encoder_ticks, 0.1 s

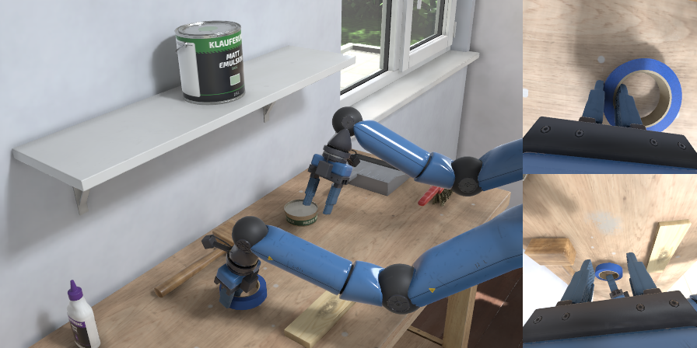R joints -24 55 64 23 -102 -62, 662 131 158, 9 45 -89, -99 -3 -12, 50. L joints 21 43 68 8 -91 159, 704 429 38, 36 -1 -93, -2 -100 0, 20. Torso joints 626. Camera -33 1133 884, 59 -67 -46, -77 -64 -5
1780,2675,2781,2308,886,1346,50,2292,2537,2819,2137,1009,3856,20,626

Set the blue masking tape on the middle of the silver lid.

1787,2662,2810,2312,875,1378,50,2270,2554,2841,2151,973,3830,0,626
